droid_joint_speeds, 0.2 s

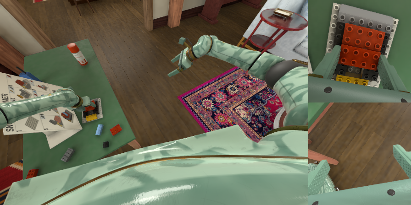R joints 62 50 -69 81 -97 59 -62, 567 -235 224, 30 57 -76, 89 -46 0, 110. L joints 71 43 -111 74 79 -47 -114, 519 329 52, 25 2 -97, 10 -100 0, 62. Torso joints 387. Base. Camera 113 -15 685, 47 -11 -88, -23 -97 0

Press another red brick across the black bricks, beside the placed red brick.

[0.00, 0.00, 0.00, -0.01, 0.00, 0.00, -0.01, 0.00, -0.01, -0.01, 0.00, -0.03, 0.01, 0.01, -0.02, 0.52, 0.000, 0.000, 0.000, 0.00]
